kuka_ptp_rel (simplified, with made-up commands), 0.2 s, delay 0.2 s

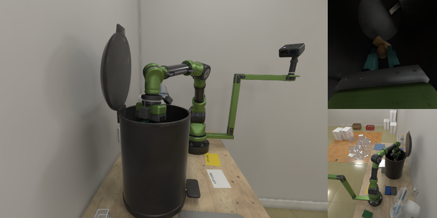R joints 4 27 -36 74 -11 92 -38, 431 -228 257, 10 -5 -99, 47 88 0, 30. Camera 945 -150 503, -96 -5 -26, -6 100 2

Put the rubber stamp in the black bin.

PTP_REL {A1 1.29, A2 3.53, A3 1.66, A4 2.84, A5 3.02, A6 -4.39, A7 0.40}
GRIP(0.0)
